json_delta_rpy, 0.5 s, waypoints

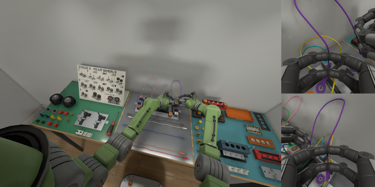R 695 -174 982, 70 53 -48, 60 -80 0, 0, tips 18 -7 131, 18 5 131, -18 6 131, -18 -8 131. L 697 -102 950, 68 -56 -47, -63 -77 0, 0, tips 18 6 132, 18 -5 132, -18 -7 132, -18 6 132. Base. Camera 111 15 1636, 65 14 -75, 21 -98 0

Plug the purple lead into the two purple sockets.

{"right": {"position": {"x": -0.1, "y": 0.0, "z": 0.1}, "thumb": {"thumb_x": 0.0, "thumb_y": 4.0, "thumb_z": -2.9}, "index": {"index_x": 0.0, "index_y": -5.9, "index_z": -3.9}, "middle": {"middle_x": 0.0, "middle_y": -6.6, "middle_z": -3.7}, "ring": {"ring_x": 0.0, "ring_y": 7.1, "ring_z": -4.1}}, "left": {"position": {"x": -3.8, "y": 16.5, "z": -2.0}, "thumb": {"thumb_x": 0.0, "thumb_y": -5.0, "thumb_z": -4.0}, "index": {"index_x": 0.0, "index_y": 8.0, "index_z": -5.0}, "middle": {"middle_x": 0.0, "middle_y": 7.0, "middle_z": -4.0}, "ring": {"ring_x": 0.0, "ring_y": -8.0, "ring_z": -5.0}}, "base": {"forward": -0.2, "left": -0.1, "turn_left": 0.0}}
